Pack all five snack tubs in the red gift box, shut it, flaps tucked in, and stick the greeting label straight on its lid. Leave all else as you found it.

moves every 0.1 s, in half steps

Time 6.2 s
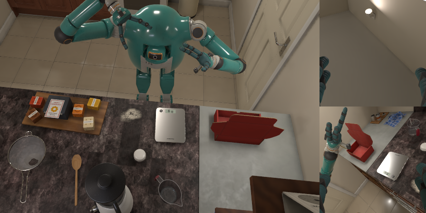C558 R485720487565554446425533443126t500425646i512574647m488574647e391736503 L549715451438438452552514416126t500575645i512426647m488426647e634797515

L486532439588540559500e494482476
L482546438590536559500e492482475
L480554441591532558500e492478473
L476560449589528557500e491476471
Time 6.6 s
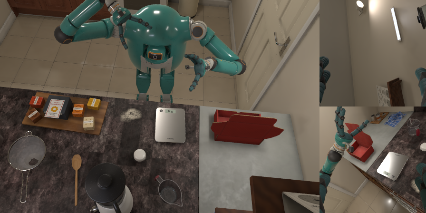C558 R485720487565554446425533443126t500425646i512574647m488574647e391736503 L546724437447453430507580441126t500575645i512426647m488426647e632793509

L470570453589522555500e489476470
L466572463587518555500e487470468
L464574472586512552500e485468468
L463578483585508546500e483466467
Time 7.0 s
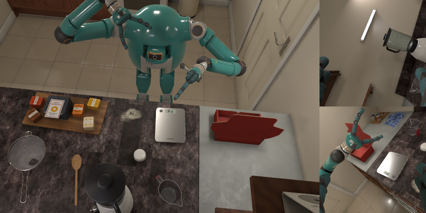C558 R485721487565554446425533443126t500425646i512574647m488574647e391736503 L539741428449484415464593504126t500575645i512426647m488426647e628788502

L462574495584502542500e483462467
L466578504582496537500e481464469
L469574515577492531500e482464471
L476572523572488526500e482464473
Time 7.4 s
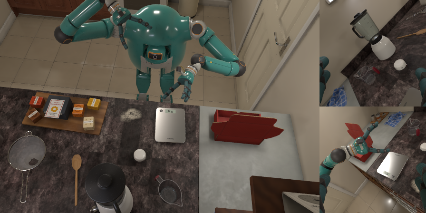C558 R485720487565554446425533443126t500425646i512574647m488574647e391736503 L531759429450522416439560552126t500575645i512426647m488426647e624780495

L483568529569482521500e483464475
L490564533564478516500e483464477
L495558536557476510500e482464479
L503552540552476505500e484468482
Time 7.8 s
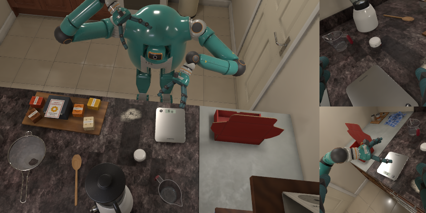C558 R485720487565554446425533443126t500425646i512574647m488574647e391736503 L528774436457554428424522561126t500575645i512426647m488426647e621773490

L508544541549474502500e485468484
L511540540543474500500e485470486
L513534540538474497500e487472486
L516528537532476494500e486474488
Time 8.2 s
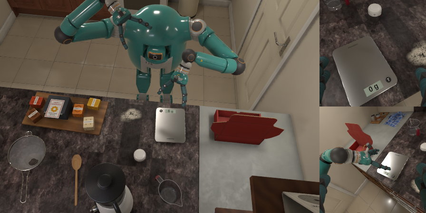C558 R485720487565554446425533443126t500425646i512574647m488574647e391736503 L531784445470576443413502549126t500575645i512426647m488426647e618767487

L517520533526478494500e488476491
L517516531522478493500e489480493
L516514527520482493500e489484493
L513508522516484494500e491484494
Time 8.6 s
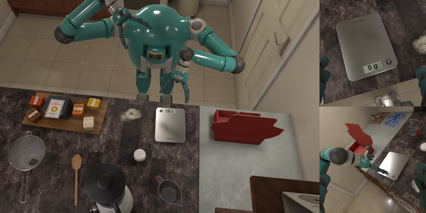C558 R485720487565554446425533443126t500425646i512574647m488574647e391736503 L535788453482587453406499535126t500575645i512426647m488426647e616762486

L512508517512486495500e493488494
L511504515509490496500e495490497
L508502510507494498500e496494499
L503502505503496497500e498496500
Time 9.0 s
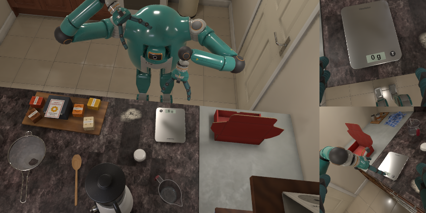C558 R485720487565554446425533443126t500425646i512574647m488574647e391736503 L537790456488590459404500527126t500575645i512426647m488426647e615760485

hold
L500500500
hold
hold
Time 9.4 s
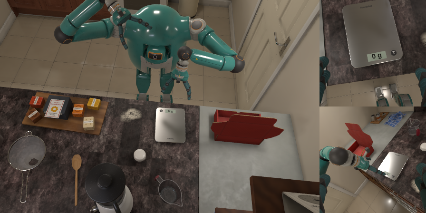C558 R485720487565554446425533443126t500425646i512574647m488574647e391736503 L537790456489591459403500526126t500575645i512426647m488426647e614760485

hold
R501500502502500499500
R507502506505498497500
R514504510510496492500
R523506516517494490500e501502496
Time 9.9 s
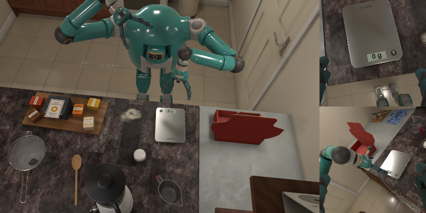C558 R486721488567554449427537443126t500425646i512574647m488574647e391736503 L537790456489591459403501526126t500575645i512426647m488426647e614760485

R529506524522492485500e500500500
R534504529527492482500e498502500
R538504536536490480500e503502495
R541502543543488476500e503506495
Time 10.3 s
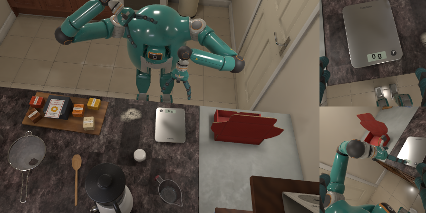C558 R494722495577554465436558449126t500425646i512574647m488574647e392736502 L537789456489590459403501526126t500575645i512426647m488426647e614760485

R542500546552488474500e504510491
R545492552558488473500e504506491
R544482556567490471500e507508487
R539472557575490471500e507510487
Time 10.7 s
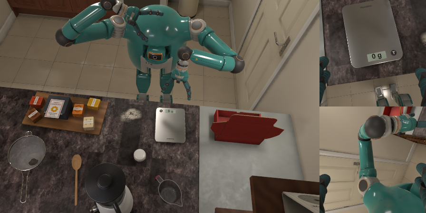C558 R504720507589546494454586478126t500425646i512574647m488574647e393738500 L537790456489591459403501526126t500575645i512426647m488426647e614760484

R536464552583490471500e504510491
R533454543591490473500e504510491
R527444533597492475500e507512489
R522434518605492475500e509514488
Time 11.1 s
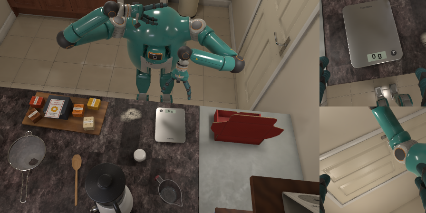C558 R512709518595519523473588539126t500425646i512574647m488574647e394739498 L537789456489590459403501526126t500575645i512426647m488426647e614760485

R519430499612492478500e507512487
R515428475618492480500
R512428453620494480500
R508434428626494482500
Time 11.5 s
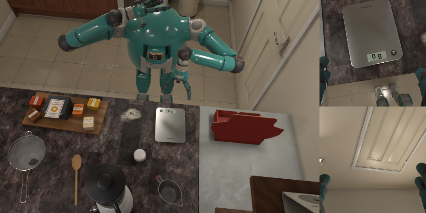C558 R515693513594480527479527594126t500425646i512574647m488574647e396742495 L537790456489591459403501526126t500575645i512426647m488426647e614760484

R503446406630492481500
R499462386631494479500
R497484371631496477500
R495514363631496477500e510520486
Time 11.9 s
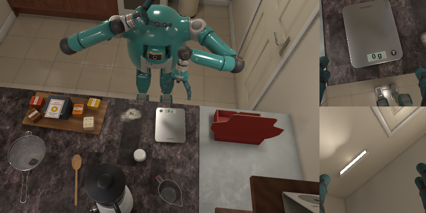C558 R515683488588453494472438574126t500425646i512574647m488574647e398745492 L537790456489591459403501526126t500575645i512426647m488426647e614760485

R494544358632500475500e507516489
R491570362628504474500e509514490
R490598374624508475500e509516488
R487620387621514476500e509516488
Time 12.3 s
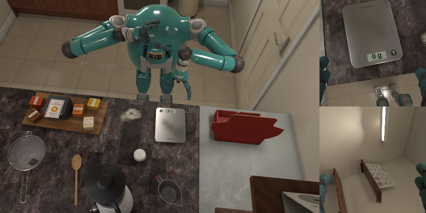C558 R514699457579466449457410493126t500425646i512574647m488574647e399749490 L537790456489591459403501526126t500575645i512426647m488426647e614760484

R482636407614520479500e509514490
R477646428608526481500e508512492
R471654450602530486500e508512492
R467650473595532491500e508510492
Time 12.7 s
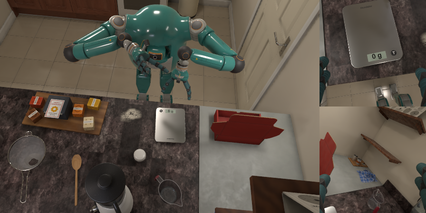C558 R508732440565512425439448440126t500425646i512574647m488574647e401753488 L537790456489591459403501526126t500575645i512426647m488426647e614760485

R463646491586536493500e510510492
R461634507577538496500
R458620520570538501500
R458610529563536505500
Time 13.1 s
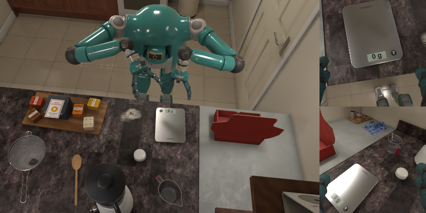C558 R499763441544555429420489441126t500425646i512574647m488574647e403756486 L537790456489591459403501526126t500575645i512426647m488426647e614760485

R456594535556534508500
R458576537547530510500
R462562536538528512500
R467552535532524512500
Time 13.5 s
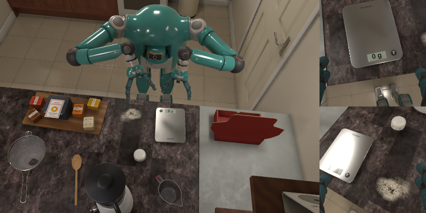C558 R489782450524581446408501460126t500425646i512574647m488574647e404758485 L537790456489591459403501526126t500575645i512426647m488426647e614760485

R472540530526520511500
R475530525520516509500
R481520518515512506500
R486512513509508504500
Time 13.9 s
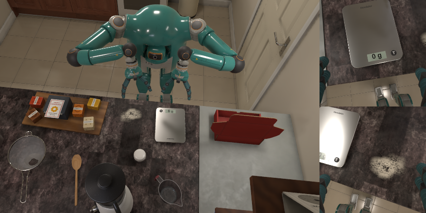C558 R483789455513590457404501473126t500425646i512574647m488574647e404758485 L537790456489591459403501526126t500575645i512426647m488426647e614760485

R494506507505504503500e503508497
hold
hold
hold
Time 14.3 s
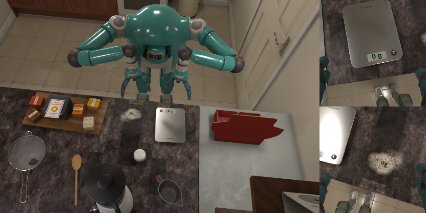C558 R482790456511591459403500474126t500425646i512574647m488574647e405759485 L537790456489591459403501526126t500575645i512426647m488426647e614760485

hold
L521506489500498500500t500492500i500508500m500508500
L547514477502496500500t500488500i500512500m500512500
L568518465501494502500t500489500i500511500m500511500
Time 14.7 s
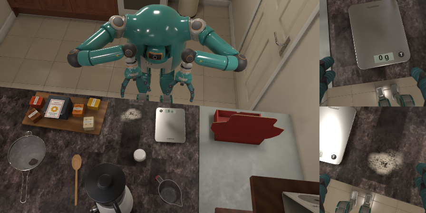C558 R482790456511591459403500474126t500425646i512574647m488574647e405759485 L544792453490591460403500524113t500566646i512436647m488436647e619761488

L580520460500492502500t500491500i500511500m500511500
L585522457500492500500t500493500i500511500m500511500
L585522457500494500500t500494500i500511500m500511500
L585524457500494500500t500494500i500511500m500511500
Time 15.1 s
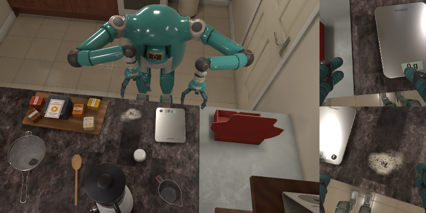C558 R482790456511591459403500474126t500425646i512574647m488574647e405759485 L563796443491591459402499519091t500557646i512448647m488448647e631763499

L585524457500492500500t500494500i500511500m500511500
L585522457498492500500t500493500i500511500m500511500
L585522457498492500500t500492500i500511500m500511500
L585524457500492500500t500491500i500512500m500512500e519494530
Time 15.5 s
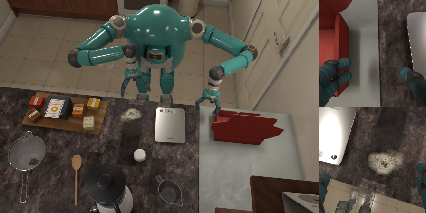C558 R482790456511591459403500474126t500425646i512574647m488574647e405759485 L582801434494591458401499513070t500548646i512462647m488462647e637764508

L582522459500492500500t500491500i500512500m500512500
L570520466500494498500t500491500i500512500m500512500
L554514472500494498500t500491500i500506500m500506500
L531508485t500489500i500506500m500506500
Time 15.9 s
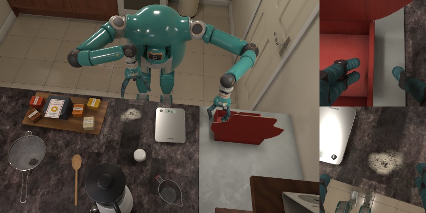C558 R482790456511591459403500474126t500425646i512574647m488574647e405759484 L596805427496591459400499508047t500537646i512473647m488473647e640763512

Lt500488500i500504500m500504500
Lt500494499i500502499m500502499
Lt500492498i500508498m500508498
Lt500496500i500501500m500501500
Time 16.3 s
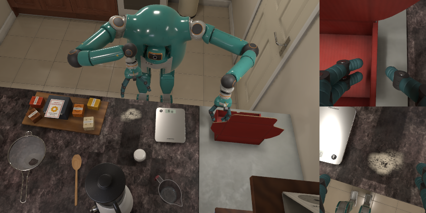C558 R482790456511591459403500474126t500425646i512574647m488574647e405759484 L596805427496591459400500508031t500527645i512479646m488479646e640763512

Lt500493498i500504499m500504499
L499508504t500498501i500501501m500501501
L495524511t500499500i500501500m500501500
L497538514t500497500i500502500m500502500
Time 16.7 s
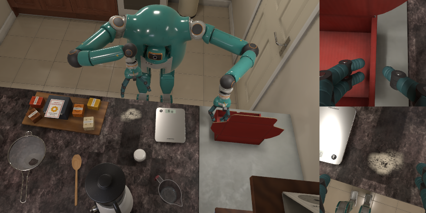C558 R482790456511591459403500474126t500425646i512574647m488574647e405759484 L596809428496591458400500508026t500523645i512480646m488480646e640764513

L498544510t500499500i500501500m500501500
L500534502t500497499i500503499m500503499
L500516500t500499500i500499500m500499500
hold
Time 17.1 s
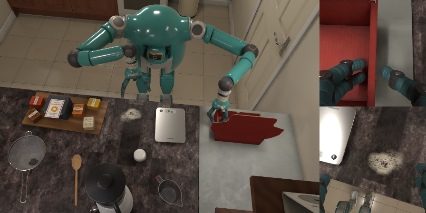C558 R482790456511591459403500474126t500425646i512574647m488574647e405759484 L596814429496591458400500508023t500521645i512481646m488481646e641767514

Lt500500501i500498501m500498501
Lt500497501i500503501m500503501
Lt500496500
Lt500495500i500505500m500505500
Lt500495500i500506500m500506500
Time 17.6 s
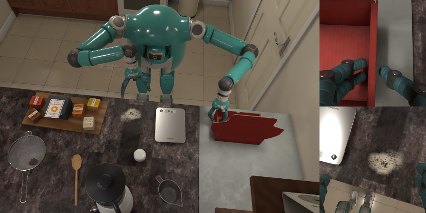C558 R482790456511591459403500474126t500425646i512574647m488574647e405759484 L596814429496591459400500508017t500517645i512484647m488484647e641766514

Lt500495500i500506500m500506500
Lt500495500i500506500m500506500
Lt500495500i500506500m500506500
Lt500499499i500502499m500502499
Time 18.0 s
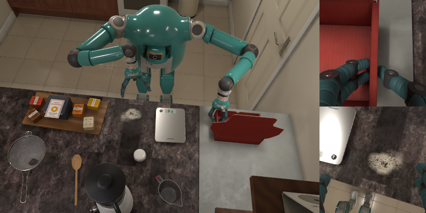C558 R482790456511591459403500474126t500425646i512574647m488574647e405759484 L596814429496591458400500508007t500513646i512489648m488489648e641766514

Lt500496498i500504498m500503498
Lt500492496i500506497m500506497
Lt500491496i500507497
hold
Lm500506498
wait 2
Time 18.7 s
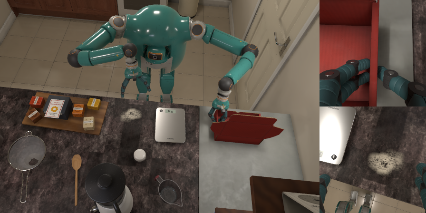C558 R482790456511591459403500474126t500425646i512574647m488574647e405759484 L596814429496591459400500508005t500512645i512490647m488490647e641766514

L481500485500492500500
L462500470498484500500
L450500467498482500500
L443498473500486500500
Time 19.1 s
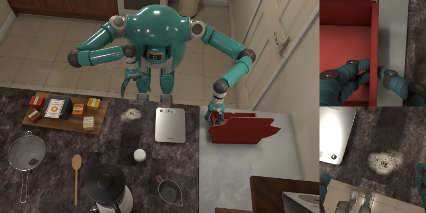C558 R482790456511591459403500474126t500425646i512574647m488574647e405759484 L589814424500591458400500499005t500512645i512490647m488490647e636770506

R500500500 L435498486500490500500
L431498497e465506458
L431500504
L441500504
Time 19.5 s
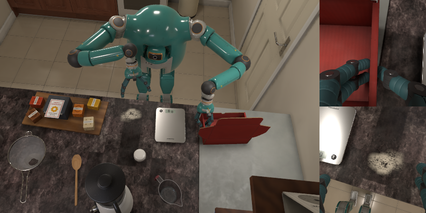C558 R482790456511591459403500474126t500425646i512574647m488574647e405759484 L575814422502591458400500494005t500512645i512490647m488490647e628772496

L465500502
L489498501
hold
hold
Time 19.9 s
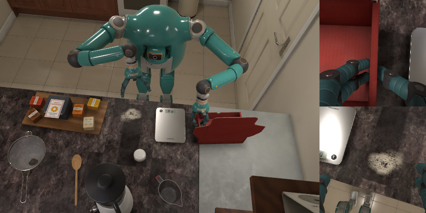C558 R482790456511591459403500474126t500425646i512574647m488574647e405759484 L570814423502591458400500494005t500512645i512490647m488490647e625773494

Lt500494498i500505498m500505498
L500498500t500498499i500502499m500502499
L500496500t500501500i500499500m500499500
L500496500t500502500i500498500m500498500
L500496500t500503500i500497500m500497500
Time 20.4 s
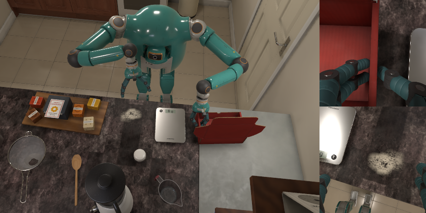C558 R482790456511591459403500474126t500425646i512574647m488574647e405759484 L570814422502591458400500494009t500514645i512488647m488489647e625773494

L500496500t500504500i500496500m500496500
L500494500t500508500i500491500m500491500
L500490500t500503500i500496500m500495500
L500468500t500509500i500490500m500489500
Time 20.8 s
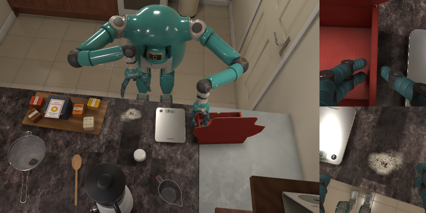C558 R482790456511591459403500474126t500425646i512574647m488574647e405759484 L570812422502591458400499495021t500520645i512482647m488482647e625772494

L500446502t500515500i500484500m500483500
L486434515500504500500t500523500i500476500m500477500
L467432533500508500500t500525500i500475500m500475500
L450450553500514500500e493474494
